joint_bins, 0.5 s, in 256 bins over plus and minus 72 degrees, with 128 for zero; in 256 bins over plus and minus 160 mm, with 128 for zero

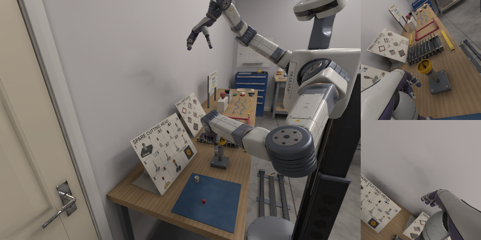R joints 121 12 -77 74 -99 100 -119, 564 4 648, 0 0 -100, 100 0 0, 96, tips 15 -12 123, 21 106 124, 4 106 125, -13 107 122, -28 104 102. L joints 41 62 -58 113 90 -55 -37, 433 192 173, -5 -4 -100, -26 96 -2, 47, tips 15 -4 124, 15 -89 125, 7 -43 74, -10 -41 65, -21 -40 59. Torso joints 901. Camera 293 946 630, 37 -85 -37, -93 -37 -5

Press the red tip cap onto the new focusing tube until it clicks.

128 128 128 128 128 128 128 255 128 128 128 128 128 128 128 128 128 128 128 128 128 128 128 113 139 132 105 155 136 80 126 128 128 128 128 128 128 128 128 128 128 129 129 128 129 129 128
